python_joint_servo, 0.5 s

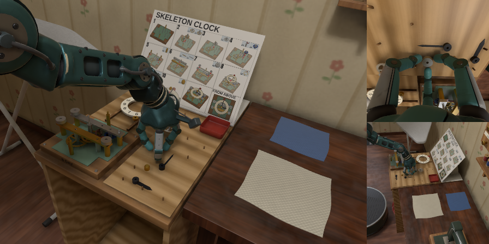R joints -13 16 52 -23 -31 -145, 498 73 785, 0 0 -100, -99 10 0, 30, tips 0 -23 153, 20 12 153, -20 11 152. Torso joints 832. Base. Camera 169 -356 1263, 56 59 -58, 76 -64 9
arm.servo_j([-0.226, 0.280, 0.902, -0.401, -0.548, -2.539])
arm.gripper.move(0.030)
arm.move_thumb(0.000, -0.023, 0.153)
arm.move_index(0.020, 0.012, 0.153)
arm.move_middle(-0.020, 0.011, 0.152)
torso.move(0.832)
base.move(0.000, 0.000, 0.000)

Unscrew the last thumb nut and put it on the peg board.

arm.servo_j([-0.336, 0.179, 1.307, -0.459, -0.930, -2.379])
arm.move_index(0.020, 0.011, 0.153)
arm.move_middle(-0.021, 0.011, 0.152)
